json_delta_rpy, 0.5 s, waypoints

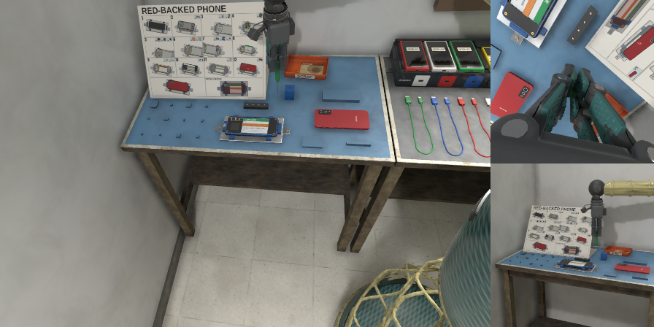R 807 -186 977, -1 -1 -100, 83 -56 0, 6. Base. Camera 271 425 1585, 46 -37 -81, -72 -69 -9

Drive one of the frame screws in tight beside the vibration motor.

{"arm": {"position": {"x": 16.4, "y": 46.4, "z": -20.0}, "rotation": {"roll": 0.1, "pitch": -0.5, "yaw": -2.5}, "grip": 0.00}, "base": {"forward": -0.8, "left": 0.0, "turn_left": 0.0}}
